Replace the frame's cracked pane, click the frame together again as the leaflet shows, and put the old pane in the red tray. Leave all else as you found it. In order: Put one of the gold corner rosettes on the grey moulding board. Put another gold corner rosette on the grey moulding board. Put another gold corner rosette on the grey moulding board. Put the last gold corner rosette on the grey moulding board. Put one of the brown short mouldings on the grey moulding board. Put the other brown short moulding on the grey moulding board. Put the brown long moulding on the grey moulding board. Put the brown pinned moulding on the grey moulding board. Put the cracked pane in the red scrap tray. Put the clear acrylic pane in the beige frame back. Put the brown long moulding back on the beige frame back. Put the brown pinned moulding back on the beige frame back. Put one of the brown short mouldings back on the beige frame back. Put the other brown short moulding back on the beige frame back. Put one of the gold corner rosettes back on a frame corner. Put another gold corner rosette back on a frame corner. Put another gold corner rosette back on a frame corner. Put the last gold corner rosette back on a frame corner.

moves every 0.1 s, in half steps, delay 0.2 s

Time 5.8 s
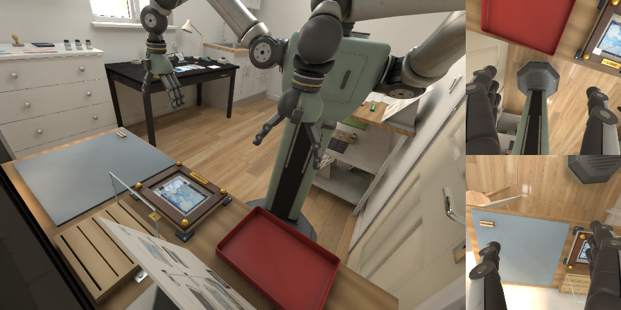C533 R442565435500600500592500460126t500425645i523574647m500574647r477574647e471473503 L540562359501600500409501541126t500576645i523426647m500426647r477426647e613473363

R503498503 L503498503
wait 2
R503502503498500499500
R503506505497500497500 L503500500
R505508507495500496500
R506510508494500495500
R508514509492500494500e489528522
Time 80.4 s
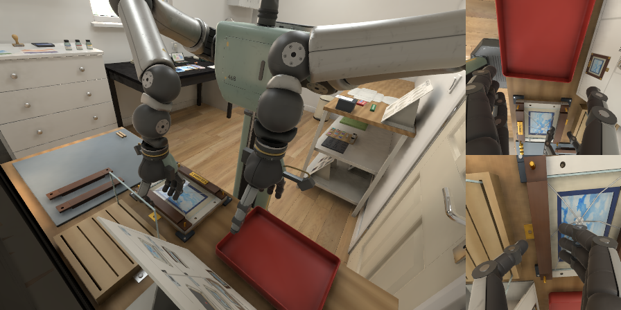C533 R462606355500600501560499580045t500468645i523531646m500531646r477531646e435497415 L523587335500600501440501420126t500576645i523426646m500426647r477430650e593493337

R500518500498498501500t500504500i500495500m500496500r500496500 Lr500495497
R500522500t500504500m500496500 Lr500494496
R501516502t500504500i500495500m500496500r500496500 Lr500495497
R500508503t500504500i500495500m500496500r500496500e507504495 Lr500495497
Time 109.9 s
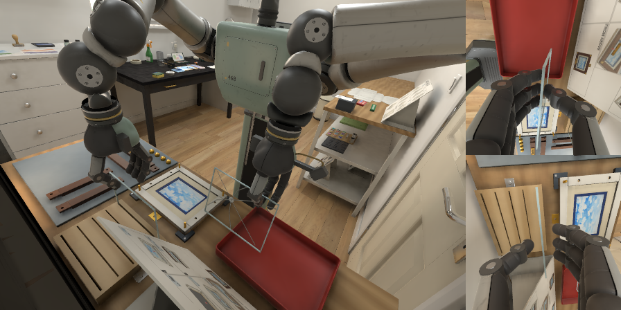C533 R448579341504600506560492580027t500477645i523522646m500522646r477522647e445491413 L526579331493599493438490422000t500508643i523492646m500492647r477492647e600488342

L575502432485502510500
L560518443486502508500
L540534457487500506500
L517540476492498506500
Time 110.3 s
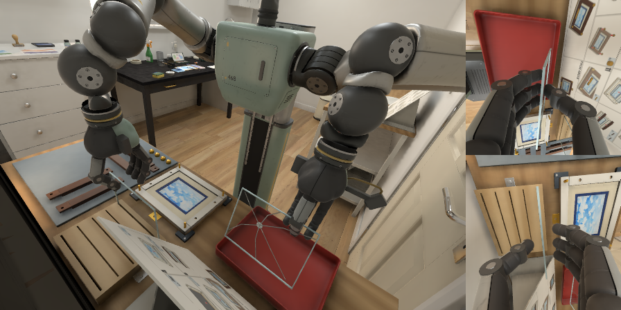C533 R448579341504600506560493580027t500477645i523522646m500522646r477522647e445491413 L542580315485597483438477425000t500508643i523492646m500492647r477492647e620503347

L503536490495498503500e504530499
L497520500
hold
L500498503
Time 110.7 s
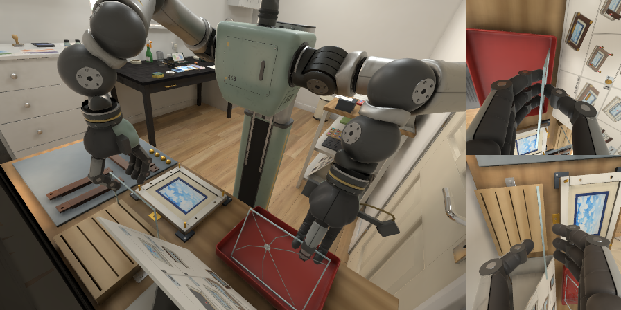C533 R448580341504600506560493580027t500477645i523522646m500522646r477522647e444491413 L545588310482596478440472426000t500508644i523493646m500492647r477492647e627512350

L500498503
R501502504t500502500i500499500m500499500r500498500
R500522503t500505500i500495500m500495500r500495500 L496504501501502504500
R500542503500498500500 L492510499503502505500
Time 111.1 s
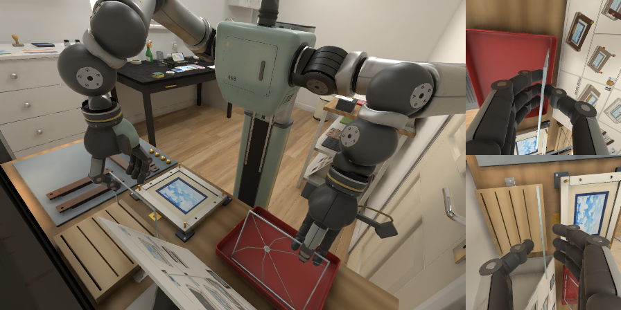C533 R448579341504600506560493580027t500477645i523522646m500522646r477522647e444491413 L545589310482596478440471426000t500508644i523493646m500492647r477492647e627513350

R500536503t500505500m500495500r500495500 L493510497502502503500
R500520503t500505500i500495500m500495500r500495500 L493506497e494506495
Rt500505500i500495500m500495500r500495500 L496504501t500491496r500509495e494506495
Rt500505500m500495500r500495500 L498502501e491502494
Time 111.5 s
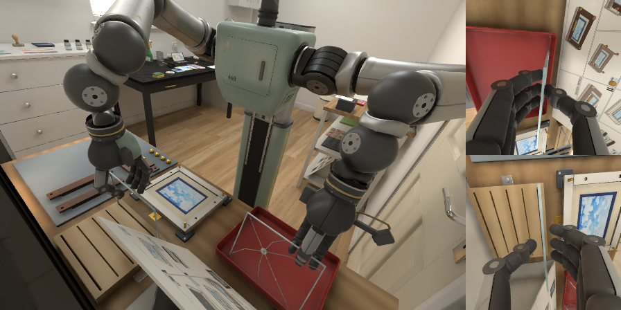C533 R448587341504600506559493580016t500482645i523517646m500516646r477516647e443495412 L544591309479596479439471426000t500508644i523493646m500492647r477492647e627514349

Rt500505500i500495500m500495500r500495500 L497500500
Rt500505500i500495500m500495500r500495500
Rt500505500i500495500m500495500r500495500 L498500501
Rt500505500i500495500m500495500r500494500
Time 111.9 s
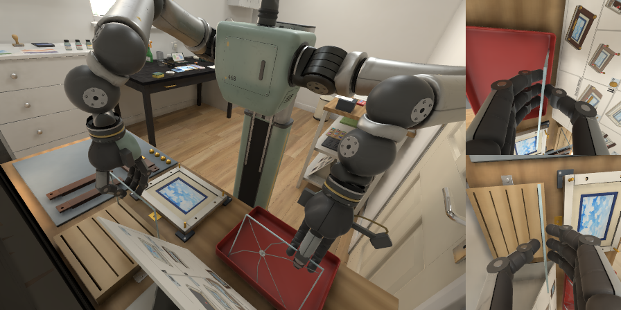C533 R448587341504600506559493580007t500487645i523512647m500511647r477511647e443495412 L543592308479596479439471426000t500508644i523493646m500492647r477492646e626515349

Rt500505500i500495500m500495500r500495500 L500500503
Rt500503498i500499499m500499499r500498499
Rt500508496i500497498m500497498r500496498
Rt500514493i500495497m500494497r500494497
Rt500515492i500493497m500493497r500493496
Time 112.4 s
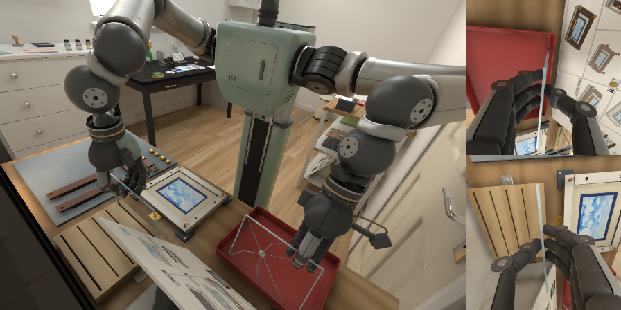C533 R448587341504600506559493580000t500490646i523508647m500508647r477507647e443495412 L543592308479596479439470426000t500508644i523493646m500493647r477492646e626515349

Rm500492497r500492496
Rt500514493i500493497 L500500503t500494498i500506498m500507497r500507497
R501490504 L501502504499498498500t500498499i500502499m500502499r500502499
R501482504 L503502508497498495500t500501500i500499500m500499500r500499500
R498478504 L504506509
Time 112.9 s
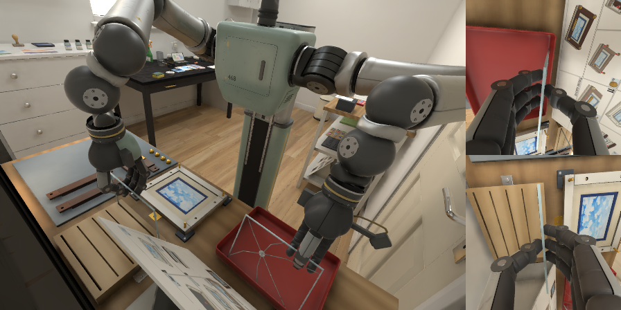C533 R448587341504600506559493580000t500492644i523508646m500507646r477507646e443495412 L543592308479595479439470426000t500508644i523493646m500493647r477492646e626515349

R498478504 L504508509500500497500t500501500i500499500m500499500r500499500
R500478503 L505508511t500501500i500499500m500499500r500499500
R501476502 L506510513502500499500t500503500i500497500m500497500r500497500
R501472504 L510512515503500498500t500508500i500493500m500492500r500493500
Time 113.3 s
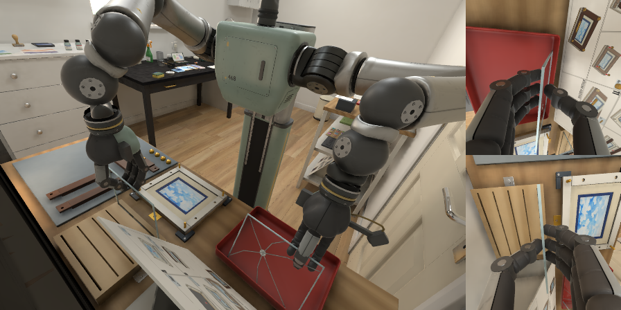C533 R448582341504600506559493580000t500492644i523508646m500507646r477507646e444493412 L544594310482596478439472426002t500510644i523491647m500491647r477490647e626515349

R501468509498500501500 L510514515t500512501i500490500m500490500r500490500
R509474520495500503500 L510518517503500498500t500514501i500488500m500488500r500488500
R519486531490500507500 L510522517t500514501i500488500m500488500r500488500
R524496537489500508500 L512524516500500497500t500514500i500488500m500488500r500488500
